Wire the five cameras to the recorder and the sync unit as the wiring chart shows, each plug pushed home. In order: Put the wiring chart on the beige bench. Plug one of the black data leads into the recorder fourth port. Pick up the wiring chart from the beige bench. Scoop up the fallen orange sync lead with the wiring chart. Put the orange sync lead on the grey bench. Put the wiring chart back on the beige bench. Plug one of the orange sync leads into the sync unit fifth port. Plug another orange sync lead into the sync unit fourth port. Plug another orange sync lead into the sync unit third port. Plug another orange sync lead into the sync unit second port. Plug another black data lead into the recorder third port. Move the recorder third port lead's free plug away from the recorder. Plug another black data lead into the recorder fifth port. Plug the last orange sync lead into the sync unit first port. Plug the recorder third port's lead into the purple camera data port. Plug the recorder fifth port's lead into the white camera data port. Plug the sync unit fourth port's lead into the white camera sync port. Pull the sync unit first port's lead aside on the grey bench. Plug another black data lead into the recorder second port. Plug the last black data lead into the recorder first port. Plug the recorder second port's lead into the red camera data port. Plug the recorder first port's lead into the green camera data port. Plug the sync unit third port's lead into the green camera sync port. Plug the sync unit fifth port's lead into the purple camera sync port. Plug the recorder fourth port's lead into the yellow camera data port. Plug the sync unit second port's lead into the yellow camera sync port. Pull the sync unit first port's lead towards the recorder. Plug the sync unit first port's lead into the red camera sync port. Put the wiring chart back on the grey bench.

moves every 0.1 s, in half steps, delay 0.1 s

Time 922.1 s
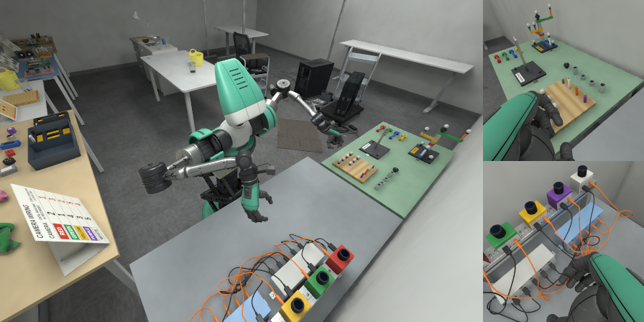C542 R523660355561578512461544419048t515516624i521578626m504579625r487579622l472581609e422637374 L646691483515587452405500469014t517473607i517432608m506457574r490460566l479461559e572637571

B480451430
B479448426
B478447423
B477445421
B477444419
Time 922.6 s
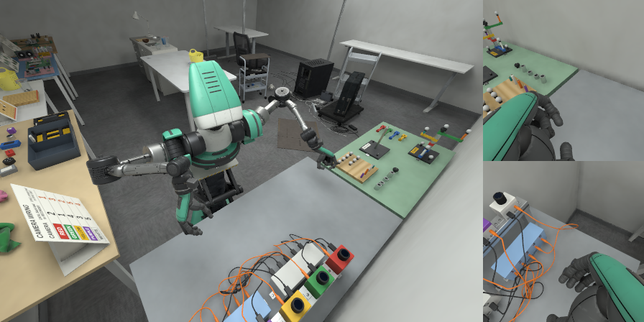C542 R465660341563578497442544431048t515516624i521578626m504579625r487579622l472581609e371637384 L615691436503587450400500493014t517473607i517432608m506457574r490460566l479461559e565637540

B476444419
B477445420
B477446422
B479447424
B479449428
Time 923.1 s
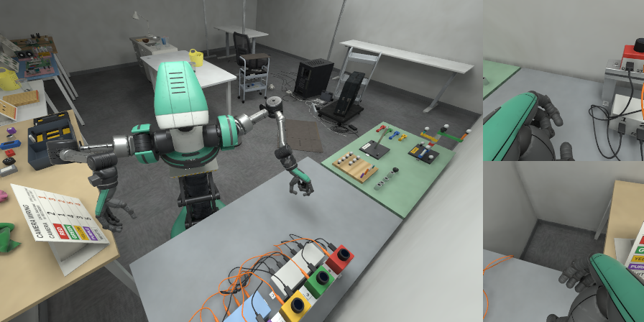C542 R397660344560578480426544450048t515516624i521578626m504579625r487579622l472581609e320637411 L568690393490587451402500521014t517473607i517432608m506457574r490460566l479461559e548637507

B481452432
B482456437
B485461443
B486465450
R504498500 B489470457
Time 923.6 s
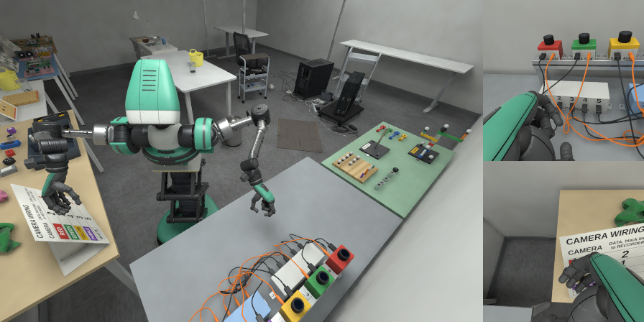C542 R343660360553578467416544468048t515516624i521578626m504579625r487579622l472581609e283637443 L521690369479587455410500543014t517473607i517432608m506457574r490460566l479461559e528637484

B491475465
B493481473
B495487482
B498493490
hold
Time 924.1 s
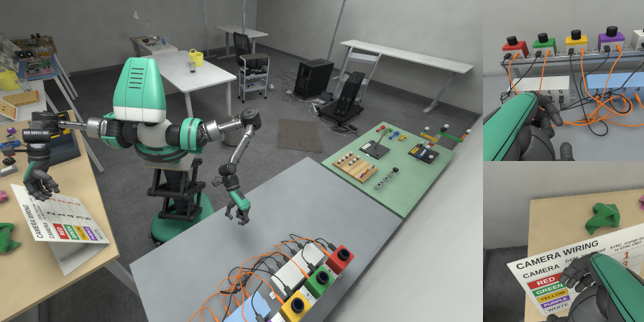C542 R318660373549578461413544478048t515516624i521578626m504579625r487579622l472581609e268637462 L496690361474587458415501553014t517473607i517432608m506457574r490460566l479461559e516637475

hold
hold
hold
hold
hold
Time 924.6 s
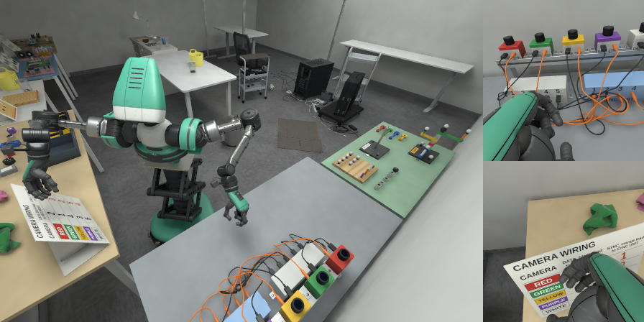C542 R318660373549578460413544478048t515516624i521578626m504579625r487579622l472581609e268637463 L495691361473587458416500554014t517473607i517432608m506457574r490460566l479461559e516637474

hold
R498498498500496500500
R483490492498480500500
R462482483498462502500
R434490470498450502500
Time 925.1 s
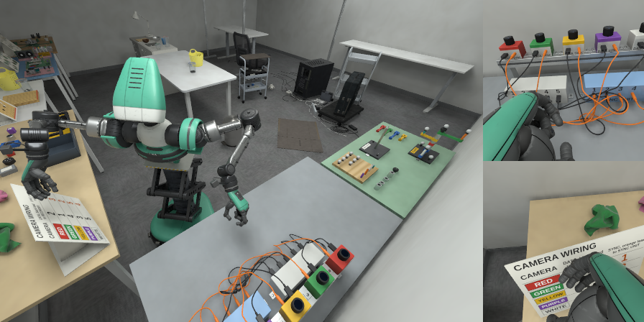C542 R317659373551578463414544474048t515516624i521578626m504579625r487579622l472581609e267638463 L495691361473587458415500553014t517473607i517432608m506457574r490460566l479461559e516637474

R414502461498444502500
R402518456496444501500
R401528454496446501500
R408538457496448501500
R419540462496450502500
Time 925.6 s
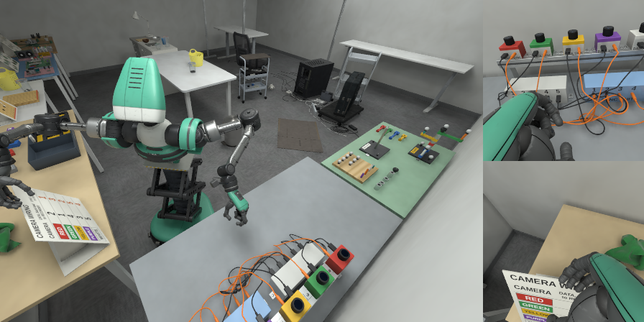C542 R297661364562578488434542438048t515516624i521578626m504579625r487579622l472581609e266643465 L495691361473587458415500553014t517473607i517432608m506457574r490460566l479461559e516637474

R440542471496458501500
R459540481496468501500e505500479
R481526490
R494508497498494502500
hold
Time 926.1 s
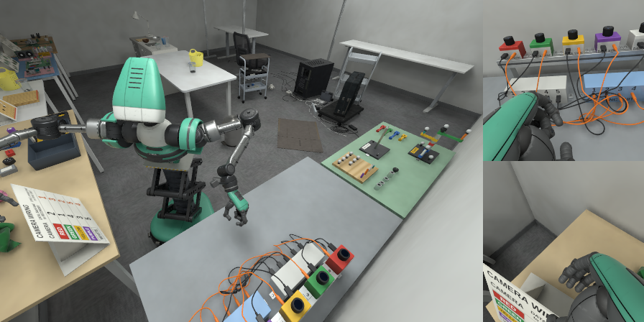C542 R283670358562578506458540419048t515516624i521578626m504579625r487579622l472581609e267644459 L495691361474587458415500553014t517473607i517432608m506457574r490460566l479461559e516637474

hold
hold
R499514508t500506500i500494500m500494500r500494500l500493500
R500530518t500510500i500489500m500489500r500489500
R507548525t500510499i500495499m500498500r500494500
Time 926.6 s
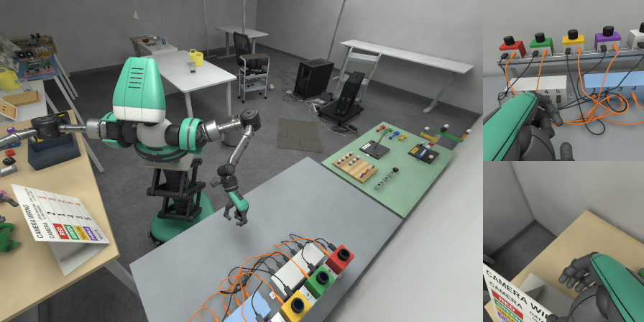C542 R283671359562578506458539418046t515517624i521577626m504578625r487578622l472580609e267644459 L495691361473587458415500553014t517473607i517432608m506457574r490460566l479461559e516637474

R517554526t499500500i500498500m500499500r500499500l500498500
R521552524t500502500i500497500m500496500r500497500l500495500
R519546520t500509498i500493499m500495499
R514534516t502526492i499485496m500492498
R510526513t500498500i500499500m500499500
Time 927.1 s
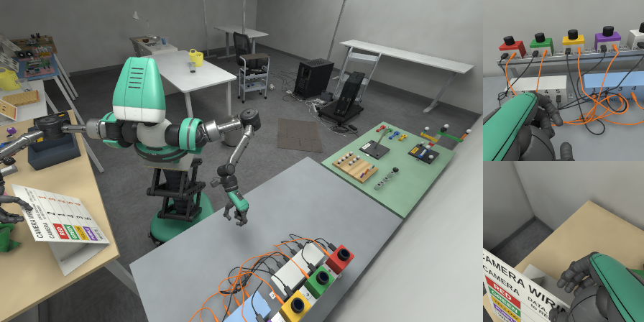C542 R287683365562579506457539419028t515526624i521568625m504569625r487569622l472571609e264650466 L495691361473587458415500553014t517473607i517432608m506457574r490460566l479461559e516637474

R503518508t500505499i500498500m500498500r500495500l500495500
R500508502500500498500t498487504i501507502m500501501r501500500l500500501
R500500500t499494502r500501500l500501500
Ri500504501
Rt500499500
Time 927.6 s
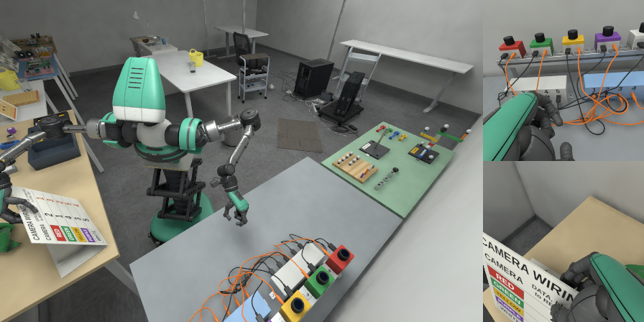C542 R288687366562578506458540419023t515528624i521566625m504567625r488567622l472569609e264651469 L495691361473587458415500553014t517473607i517432608m506457574r490460566l479461559e516637474

hold
hold
R498498500
R498498500
hold
hold
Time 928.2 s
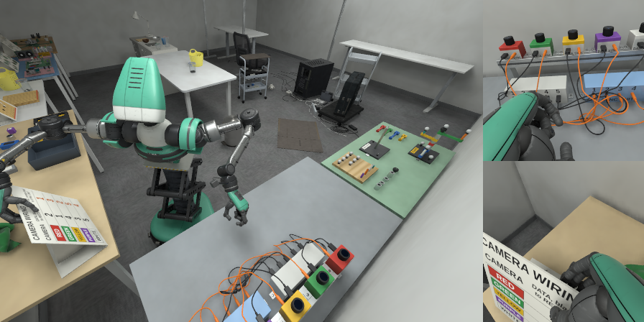C542 R288687366562578506458540419025t515527624i521567626m504567625r487568622l472570609e264651469 L495691361473587458415500553014t517473607i517432608m506457574r490460566l479461559e516637474

Rt500503500i500497500m500498500r500497500l500497500
Rt500505500i500494500m500496500r500494500l500495500
Rm500495500
Rt500504500i500494500m500495500r500494500l501495500
Rt500504500i500494500m500495500r500494500l501495500
Ri500494500m500495500r500494500l500495500
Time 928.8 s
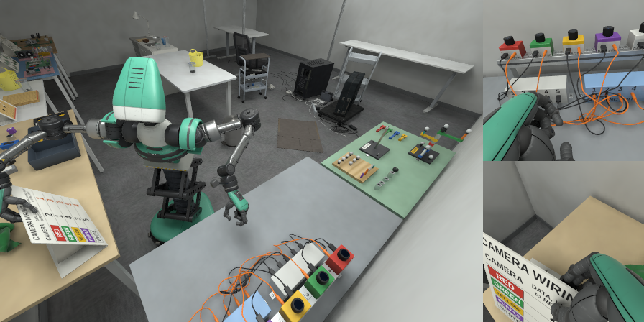C542 R288687366562578506458540418014t515532624i521560626m504561625r487561622l472564609e264651469 L495691361473587458415500553014t517473607i517432608m506457574r490460566l479461559e516637474

Rt500504500i500494500m500495500r500494500l500496500
Rt500504500i500494500m500495500r500494500l500496500
Rt500499500i500494499m500495500r500495500l500496500
Rt500499500i500496499m500495500l500495500
Rt501508497i500495498m500499499r500495500l500493500
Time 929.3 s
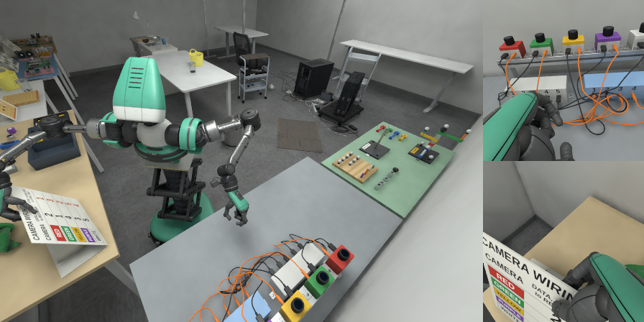C542 R288687366562578506458540418004t515534625i521552626m504554625r487552622l472557609e264651469 L495691361473587458415500553014t517473607i517432608m506457574r490460566l479461559e516637474

Rt502524491i499488495m500497497l500494500
Rt504535484i498482492m500494496
Rt504535483i498479490
Rt504534481i497475487m501494497
Rt504534481i497473486m501493496r500499499l500499500
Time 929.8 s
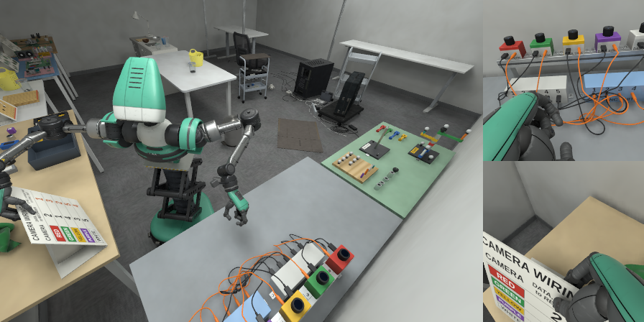C542 R288686366562578505458540419000t516540623i521553626m504550623r487548622l472550609e264651469 L495691361473587458415500553014t517473607i517432608m506457574r490460566l479461559e516637474

Rm501492496
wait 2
R507496507497500504500
R516490516493500507500
R524482527487500512500
R531476534486498514500t503534482i497473486r502495498
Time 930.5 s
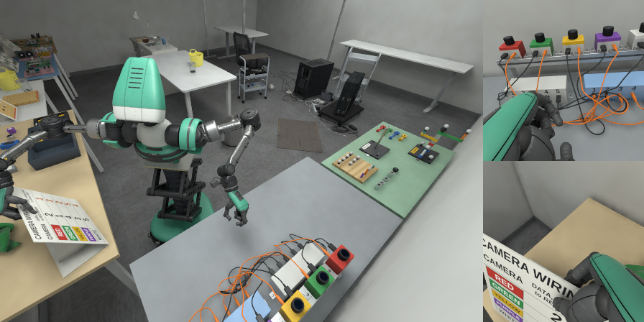C542 R289686368560580503456537418000t516540623i521553626m505550623r487547621l472549609e263652471 L495691361473587458415500553014t517473607i517432608m506457574r490460566l479461559e516637474

R538470546482498516500
R545466551478498517500
R538454544482498514500
R526440531487500510500
R512426515495500505500
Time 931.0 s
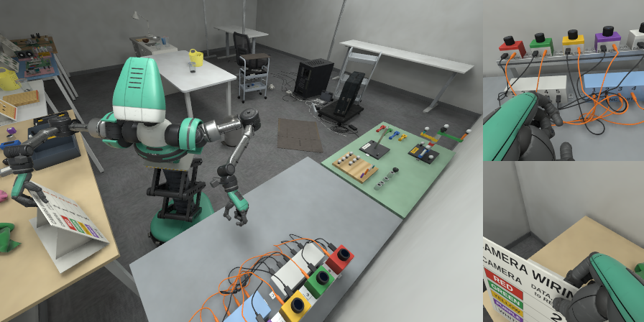C542 R297679378549587491453517413000t516539624i521552626m505550623r488547622l472549609e263657483 L495691361473587458416500553014t517473607i517432608m506457574r490460566l479461559e516637474

R504424503
R502428498
R500444500
R500466502
hold
